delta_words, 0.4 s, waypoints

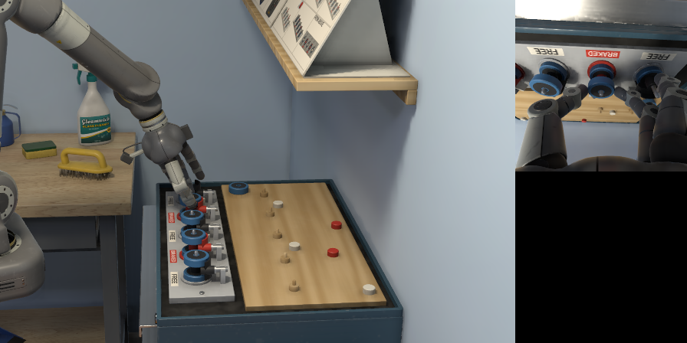R -143 724 1778, 40 92 4, -11 0 99, 46, tips 0 -36 176, 30 98 175, 0 33 178, -30 98 175. Base. Camera 799, 1 35 94, 100 -2 0

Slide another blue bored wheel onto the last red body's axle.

R up 10 open 7t500495500i500499501m500504500r500500500 B500500500
